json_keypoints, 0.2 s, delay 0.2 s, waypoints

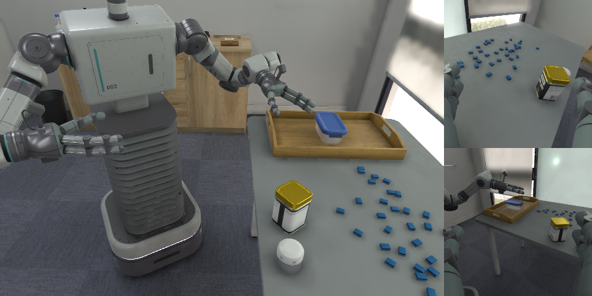R 575 -148 1068, -7 99 -7, 100 8 2, 126, tips 0 -75 146, 12 74 147, -12 74 147. L 554 401 984, 96 2 -27, 6 -99 15, 126, tips 0 75 145, 12 -74 147, -12 -74 147. Camera 1168 -178 1383, -73 39 -56, 47 89 1
{"right": {"points": [584.4, -267.2, 1076.5, 502.7, -153.3, 1066.3, 648.3, -142.3, 1069.8], "thumb": [0.0, -74.9, 145.6], "index": [11.5, 73.6, 146.7], "middle": [-11.5, 73.6, 146.7]}, "left": {"points": [438.4, 399.0, 1016.8, 558.3, 329.2, 994.9, 549.3, 473.3, 973.1], "thumb": [0.0, 75.1, 145.5], "index": [11.5, -74.1, 146.5], "middle": [-11.5, -74.1, 146.5]}}

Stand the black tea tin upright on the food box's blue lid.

{"right": {"points": [584.0, -267.6, 1076.2, 502.3, -153.8, 1066.0, 648.0, -142.7, 1069.7]}, "left": {"points": [510.7, 349.5, 1040.6, 619.8, 279.7, 986.2, 606.1, 424.2, 969.6]}}
